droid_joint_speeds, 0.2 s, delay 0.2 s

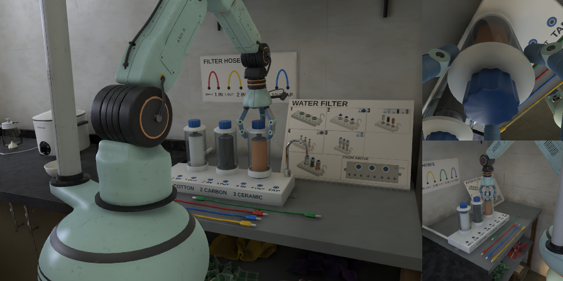R joints -12 33 93 -2 49 170, 528 113 196, 1 -1 -100, -91 -41 -1, 72, tips 0 -45 146, 38 21 146, -39 21 146. Torso joints 318. Base. Camera -372 -605 495, 66 70 -27, 71 -70 -6

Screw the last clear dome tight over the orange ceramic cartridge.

[0.01, 0.00, 0.00, 0.00, 0.00, -0.01, 0.43, 0.000, -0.024, -0.001, 0.017, 0.011, 0.000, -0.018, 0.012, 0.001, 0.000, 0.000, 0.000, 0.00]
